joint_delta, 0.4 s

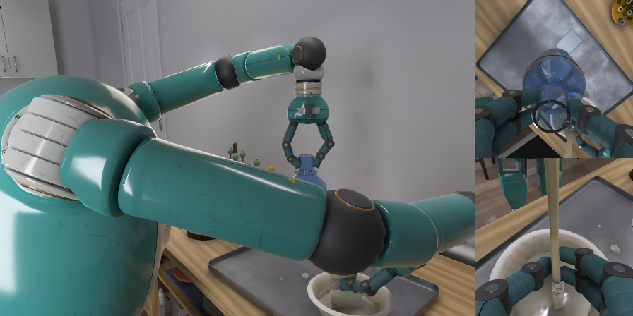R joints 78 36 -57 48 114 -110 -45, 472 -141 86, -64 40 -65, 35 91 21, 1, tips 0 -8 145, 12 10 146, -12 10 146. L joints 116 45 -77 91 -73 93 51, 471 43 280, 0 0 -100, 94 -35 0, 26, tips 0 22 146, 12 -21 146, -12 -22 146. Torso joints 458. Base. Camera 160 -648 447, 21 96 -21, 98 -22 -3

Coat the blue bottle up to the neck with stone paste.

R493488496481486509482499t500527483i500474485m500477488 L501500500499501501502485t500469485i500525489m500525490 B500500500
